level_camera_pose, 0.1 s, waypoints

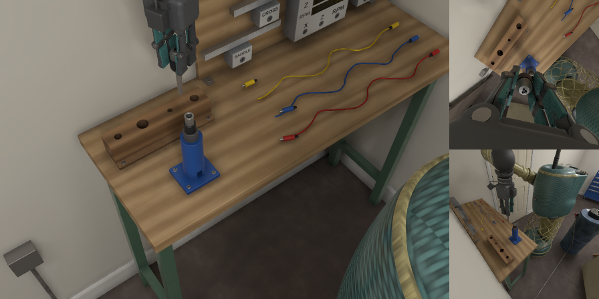R -90 599 689, 0 100 1, 86 1 -51, 27. Camera 920, 0 79 62, 100 0 0
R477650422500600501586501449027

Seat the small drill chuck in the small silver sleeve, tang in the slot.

R481650414500600501571500430000
